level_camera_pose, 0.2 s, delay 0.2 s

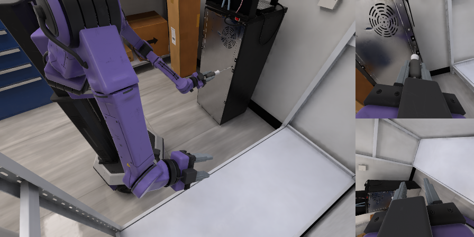R 72 494 231, 79 50 36, -17 74 -65, 47. L 196 657 929, 86 0 51, 45 48 -75, 29. Base. Camera 1312, -2 76 65, 100 3 0
R518624308579550536483574435047 L549664482586500551545548425029 B500500500

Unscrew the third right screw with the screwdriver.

L550664483587501550550489414020
